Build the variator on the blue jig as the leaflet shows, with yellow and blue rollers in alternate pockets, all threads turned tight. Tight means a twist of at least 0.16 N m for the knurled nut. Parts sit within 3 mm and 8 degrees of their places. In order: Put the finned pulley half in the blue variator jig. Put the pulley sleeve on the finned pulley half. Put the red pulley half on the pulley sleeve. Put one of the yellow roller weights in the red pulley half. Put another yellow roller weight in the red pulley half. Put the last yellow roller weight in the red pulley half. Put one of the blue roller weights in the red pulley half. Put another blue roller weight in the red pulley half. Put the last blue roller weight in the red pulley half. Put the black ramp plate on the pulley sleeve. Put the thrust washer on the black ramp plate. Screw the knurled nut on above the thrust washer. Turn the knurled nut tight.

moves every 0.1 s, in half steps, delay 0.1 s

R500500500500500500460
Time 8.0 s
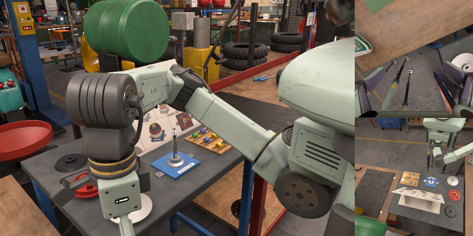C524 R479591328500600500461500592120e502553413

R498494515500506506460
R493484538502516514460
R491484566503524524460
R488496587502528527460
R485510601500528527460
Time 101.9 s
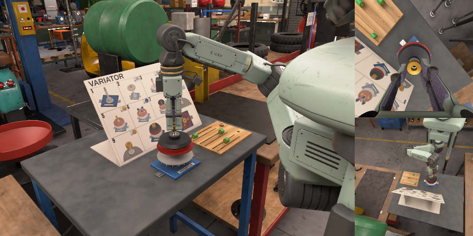C524 R497587435500600500505500400032e577563451

R500510500
hold
hold
R500502500500548500500
R500502500500594500500e522458483
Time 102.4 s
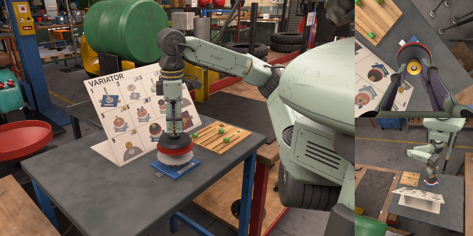C524 R497589435500600500493500400032e578563451

R500502500500616500500
R500502500500616500500
R500502500500618500500e522444470
R497502500500616500500e513466481
R497502500500616500500e505490493
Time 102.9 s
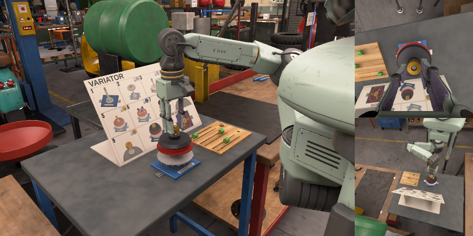C524 R497589434500600500410500457032e584550445

R497502500500618500500e500496497
R497502500500618500500e498502501
R497502500500618500500e498506504
R496502501500616500500e500500500
R496502501500614500500e500500500
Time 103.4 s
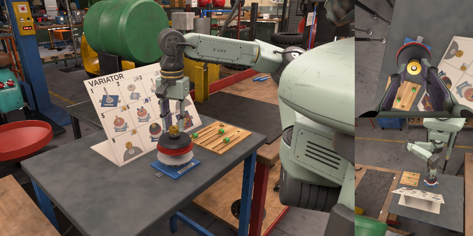C524 R497589434500600500413500549032e584550445

R496502501500616500500e497504503
R497502503500616500500e498502501
R497502503500618500500e498500501
R497502503500618500500e497504503
R497502503500620500500e497506503
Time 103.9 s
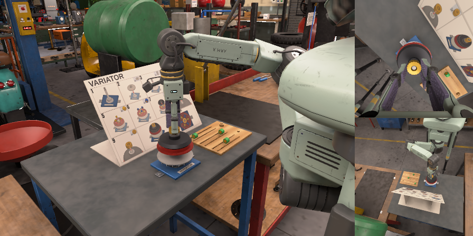C524 R497589434500600500511500599032e583550445

R497502503500616500500e500500500
R498502504501616502500e498502501
R498502504501616502500e502498499
R498502504500618500500e502494496
R498502504500618500500e500500500
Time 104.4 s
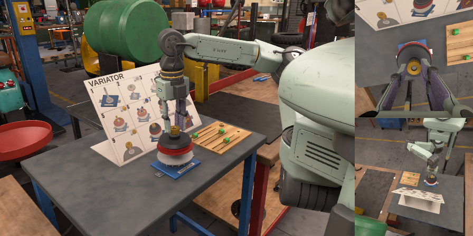C524 R496589434500600499592500540032e584549444

R498502504502618499500e500504503
R500502503502618499500e500500500
R500502503502616499500e498502501
R500502503502618499500e503486492
R500502503500614500500e505488493
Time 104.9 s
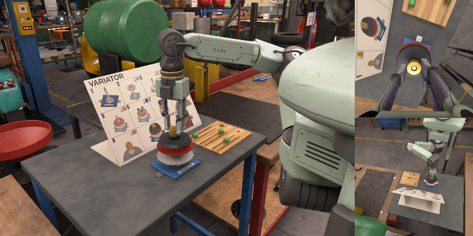C524 R497589435500600500580500439032e584549444

R500502503500610500500e506482489
R500502503500570500500
R500502503500530500500
hold
hold
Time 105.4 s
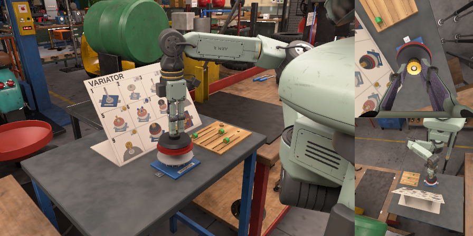C524 R497589435500600500537500407032e585546442

R500502503500498500511
hold
R500502500
hold
R500500500500492500500
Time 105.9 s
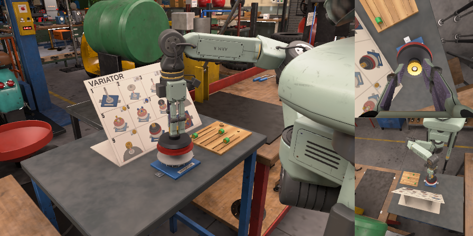C524 R497590435500600500538500408043e585546442

R500500500500452500500
R498500501500408500500
R498500501502388499500e478556533
R498500501502382499500
R499500498500384500500e485532516
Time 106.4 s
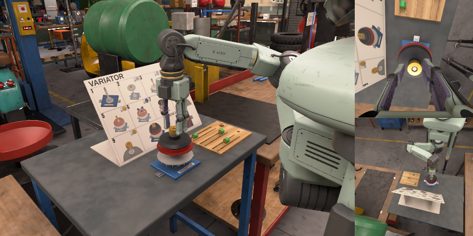C524 R496590435500600500591500459043e581556448

R500500500500382500500e489520509
R500500500500382500500e497506503
R497502500500380500500e500494497
R499500498500382500500e497500500
R502498499500382500500e498502501
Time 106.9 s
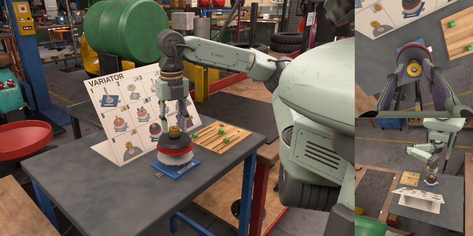C524 R496590435500600500580500560043e580558449

R500500500500382500500e500498500
R500500500500382500500e500500500
R499500498500382500500e500500500
R500500500500382500500e500502500
R502500499500384500500e500500500
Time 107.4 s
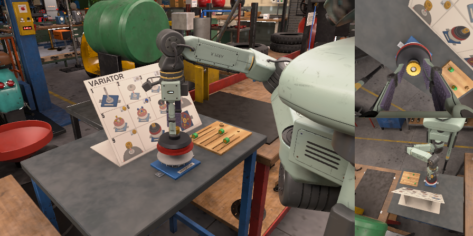C524 R496590435500600500496500600043e580558449

R502500499500384500500e500500500
R500500500500384500500e498502501
R500502500500384500500e502498499
R500500500500382500500e505492496
R502500499500384500500e501504502
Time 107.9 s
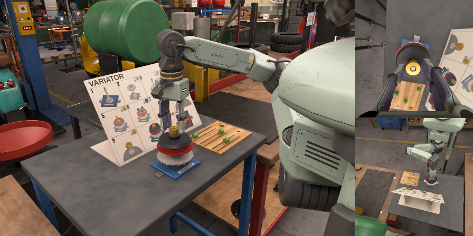C524 R496590435500600500406500534043e580558449

R502500499500384500500e500506503
R500502500500382500500e502498499
R501500502500382500500e502496499
R501500502500382500500e502496499
R501500502500380500500e500500500
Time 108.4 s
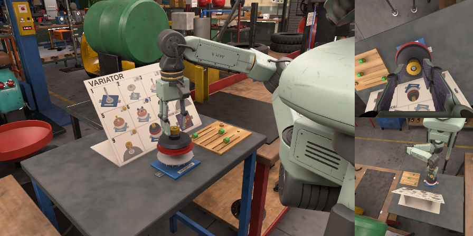C524 R497590434500600500417500444043e581558449

R500500500500382500500e497506503
R500500500500384500500
R498500501500392500500
R500500500500428500500e485528510
R500500500502474499500
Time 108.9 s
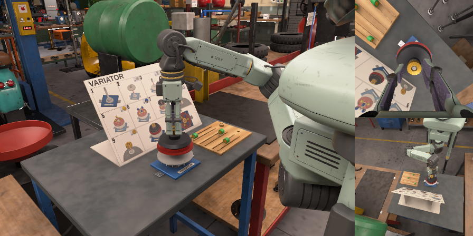C524 R496590435500600500508500400043e578565452

hold
R500500500500500500500
hold
R500500500500500500478
hold
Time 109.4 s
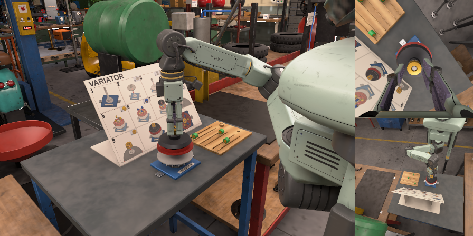C524 R497590435500600500510500400043e578564452

hold
hold
hold
hold
R500500503500508500500
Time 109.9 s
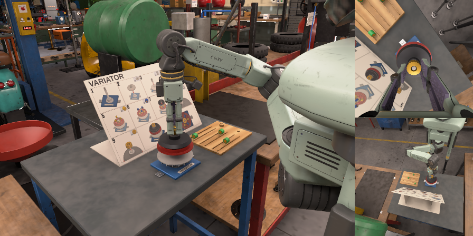C524 R497590434500600500510500400032e578564452

R500500503500548500500
R501500502500592500500
R500500500500612500500e526448478
R500500500500620500500
R500500500500620500500
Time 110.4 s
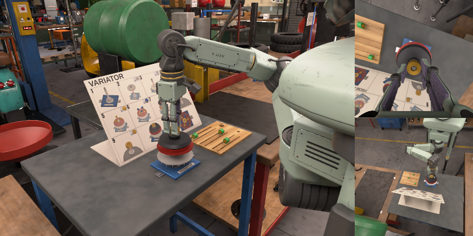C524 R497590434500600500448500415032e581558449

R498500501500618500500e511468482
R498500501500616500500e503488492
R498500501500618500500e502494496
R497500500500618500500e497498500
R497500500500620500500e497502503
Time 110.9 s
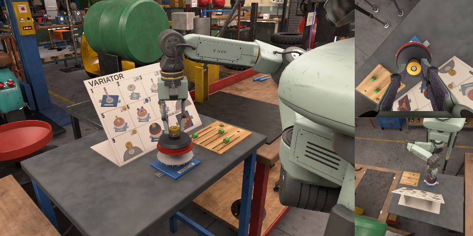C524 R497590434500600500401500516032e584550445

R497500500500616500500e497498500
R497500500500616500500e497500500
R496500501500616500500e494504502
R496500501500616500500e496500501
R497500503500616500500e499498498
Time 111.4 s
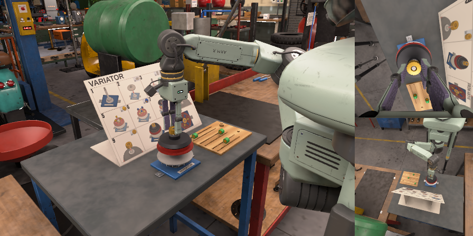C524 R497590434500600500466500594032e584550445

R497500503500620500500e497504503
R497500503500618500500e497504503
R497500503501616502500e500494497
R497500503501618502500e503496497
R497500503501618502500e502498499
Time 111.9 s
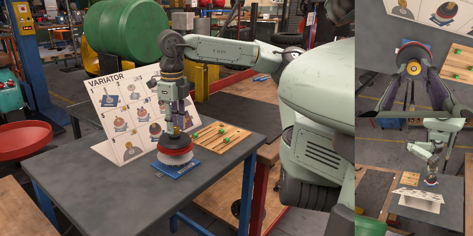C524 R497590434500600500558500581032e584550445

R498500504501616502500e500496497
R498500504500616500500e498502501
R498500504500620500500e498502501
R498500504503616500500e502496499
R500500503503620500500e500500500
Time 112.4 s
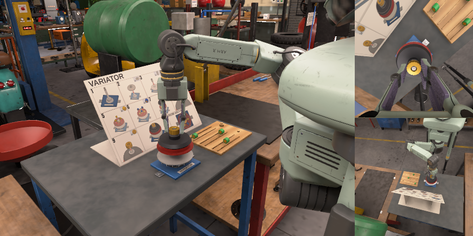C524 R497590434500600500598500478032e584550445

R500500503502618499500e503488492
R500500503500618500500e503488492
R500500503500610500500e505480488
R500500503500572500500
hold
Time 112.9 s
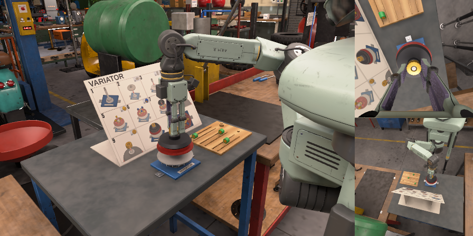C524 R497590434500600500540500408032e585546442

hold
hold
R500500503500500500511
hold
hold
hold
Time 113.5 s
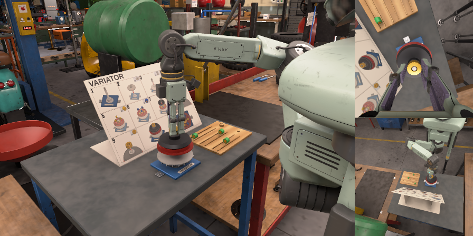C524 R497590435500600500538500407041e585546442

hold
hold
R500500500500474500500
R500500500500430500500
R498500501500396500500e481554533
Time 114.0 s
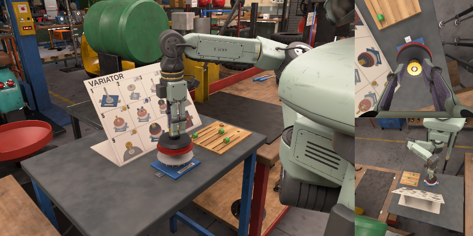C524 R497590435500600500557500418043e585549444

R498500501500382500500
R498500501500382500500
R499500498502382499500e486524512
R499500498500382500500e496504501
R499500498500382500500e500500500
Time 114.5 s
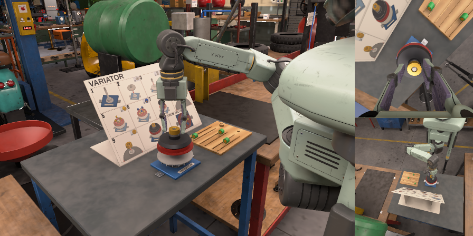C524 R496590435500600500599500511043e580558449

R500500500500382500500e502498499
R500500500500384500500e500500500
R500500500500384500500e498502501
R499500498500382500500e502496499
R499502498500382500500e498502501
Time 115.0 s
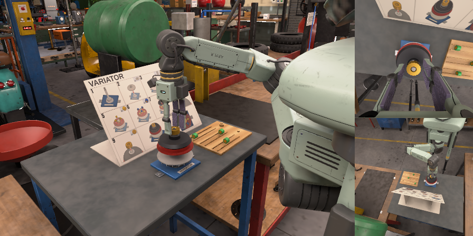C524 R496590435500600500548500588043e580559449

R500500500500382500500e501504502
R500500500498384501500e504498499
R502500499500384500500e501502502
R502500499500382500500e500500500
R500500500500382500500e503496497
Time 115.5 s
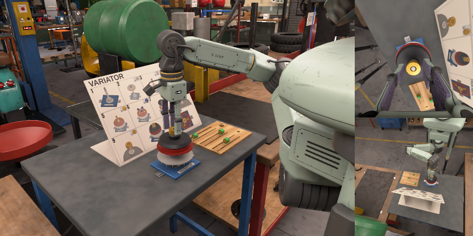C524 R496590434500600500445500584043e580559449

R500500500500384500500e498504501
R502500499500384500500e498502501
R500500500500382500500e502496499
R501500502500382500500e502498499
R500500500500382500500e502498499
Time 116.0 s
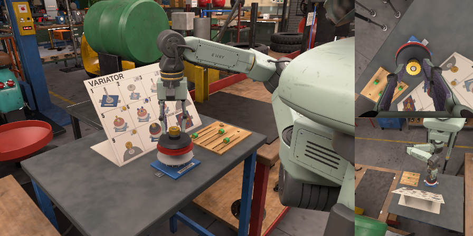C524 R496590435500600500402500482043e581559449

R500500500500384500500e500500500
R501500502500384500500e498502501
R501500502500384500500e502498499
R500500500500382500500e495510504
R500500500500384500500
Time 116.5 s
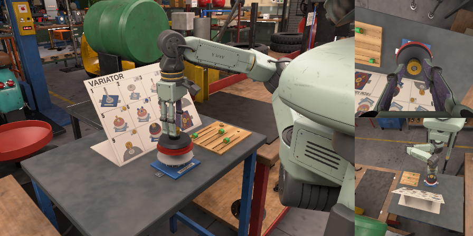C524 R497590435500600500469500405043e580559450

R500500500500410500500
R500500500500454500500
R500500500
hold
hold
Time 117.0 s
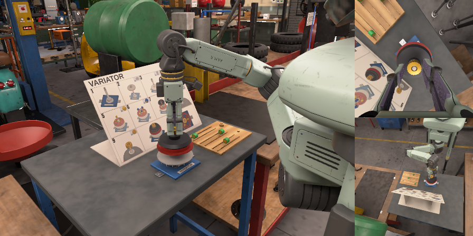C524 R497590435500600500509500400043e578565452

R500500500500500500478
hold
hold
hold
hold
hold
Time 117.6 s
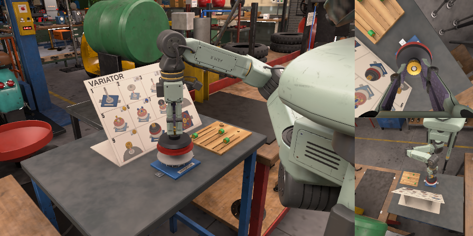C524 R497590435500600500510500400032e578565452

hold
hold
R500500500500526500500
R500500500500572500500e517464486
R500500500500604500500
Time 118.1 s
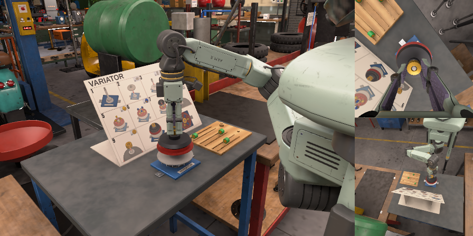C524 R497590435500600500496500400032e579562451

R500500500500616500500
R500500500500616500500e520442472
R499500498500618500500e515450474
R497500500500618500500e508472485
R497500500500616500500e499496498
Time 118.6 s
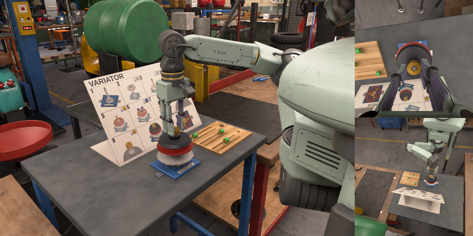C524 R497590434500600500411500454032e584550445

R497500500500618500500e497504503
R497500500500618500500e497498500
R496500501500618500500e497500500
R496500501500618500500e494504502
R496500501500618500500e496500501
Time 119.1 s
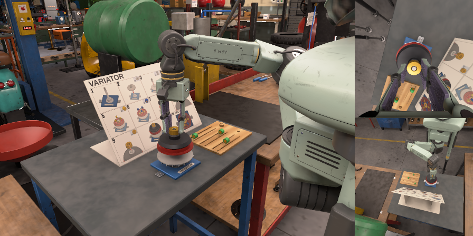C524 R497590434500600500416500555032e584550445

R496500501500620500500e497498500
R497500503500616500500e494504502
R495500504500616500500e497504503
R495500504500616500500e500498500
R495500504501616502500e498502501
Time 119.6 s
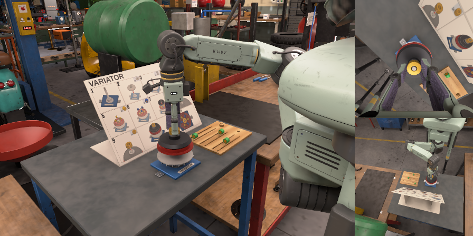C524 R497590434501600500509500600032e583550445

R497500503501618502500e500506503
R498500504501620502500e500502500
R498500504501616502500e501502502
R498500504501618502500e500506503
R498500504501616502500e500500500
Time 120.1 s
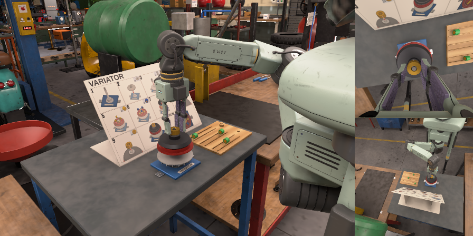C524 R496590434500600500592500540032e583551445

R498500504500616500500e502498499
R500500503500618500500e502496499
R500500503502618499500e503490495
R500500503502620499500e503486492
R500500503502620499500e506484489
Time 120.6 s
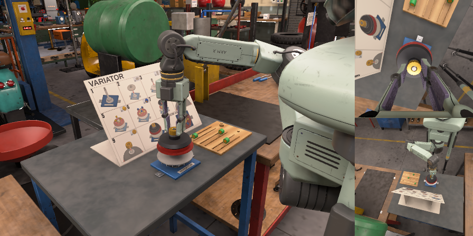C524 R496590435500600500579500439032e584549444

R500500503500590500500
R500500503500548500500
hold
hold
R500500503502500499511
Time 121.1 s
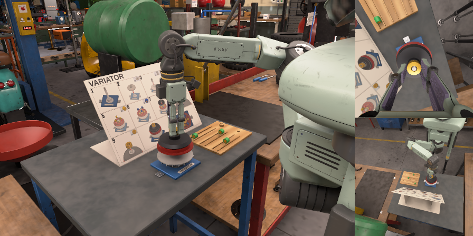C524 R497591435500600500538500408032e585546442

hold
hold
hold
R500500497498492501500
R499500498498452501500
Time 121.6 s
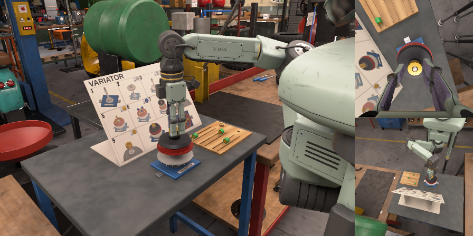C524 R497591435500600500538500408043e585546442

R500500500500408500500e487550530
R498500501500386500500
R498500501500384500500
R500500500500380500500e483540520
R500502500502382499500e489518509
